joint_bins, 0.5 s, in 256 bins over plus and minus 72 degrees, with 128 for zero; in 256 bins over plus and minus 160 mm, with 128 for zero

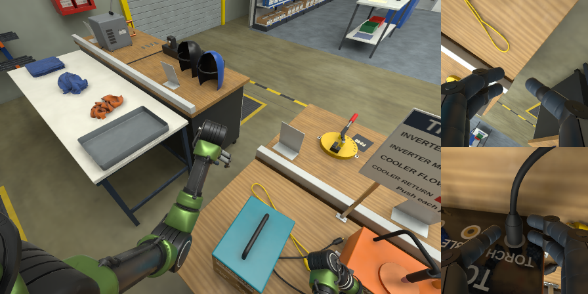R joints 14 -19 100 -57 -88 -65, 304 -420 70, 8 -35 -93, 48 83 -27, 32, tips 0 -25 145, 12 24 146, -12 24 146. L joints -13 23 100 -23 -108 -89, 621 96 311, 23 -37 -90, 16 93 -34, 27, tips 0 23 146, 12 -21 146, -12 -22 147. Torso joints 834. Base. Camera 111 12 978, 66 11 -74, 17 -99 0

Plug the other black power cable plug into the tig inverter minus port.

123 125 139 130 118 126 66 128 128 128 128 128 128 128 128 128 128 128 128 128 128 128 53 128 128 128 128 128 128 128 128 128 128 128 128 128
